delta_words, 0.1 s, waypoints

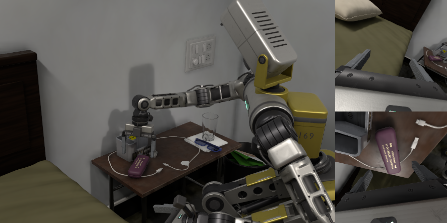R -92 805 1436, -4 98 -20, 98 -1 -21, 110. L -27 680 841, -84 32 44, 45 -6 89, 110. Camera 894, 1 39 92, 100 -4 0

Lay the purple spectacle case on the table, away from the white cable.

R down 7 tipleft 1 L down 7
